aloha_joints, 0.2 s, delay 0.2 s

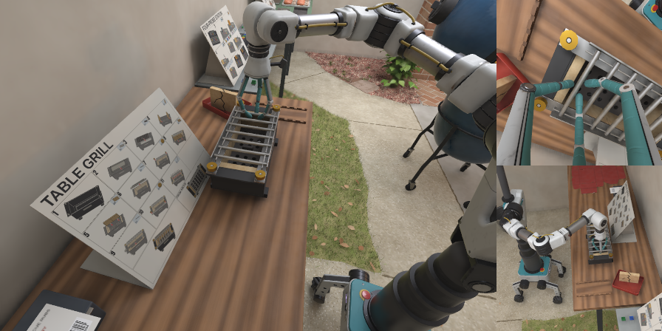R joints 110 43 -98 89 101 -93 -51, 660 -265 985, 0 0 -100, -12 99 0, 24, tips 0 -18 199, 16 9 199, -16 9 200. Torso joints 294. Base. Camera 447 443 1462, 22 -68 -70, -94 -34 3
[1.923, 0.758, -1.718, 1.557, 1.762, -1.615, -0.898, 0.14, 0.000, -0.018, 0.199, 0.016, 0.009, 0.199, -0.016, 0.009, 0.200, 0.294, 0.000, 0.000, 0.000]

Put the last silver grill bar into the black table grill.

[1.941, 0.755, -1.706, 1.547, 1.775, -1.640, -0.902, 0.27, 0.000, -0.035, 0.200, 0.027, 0.016, 0.199, -0.027, 0.015, 0.200, 0.294, 0.000, 0.000, 0.000]
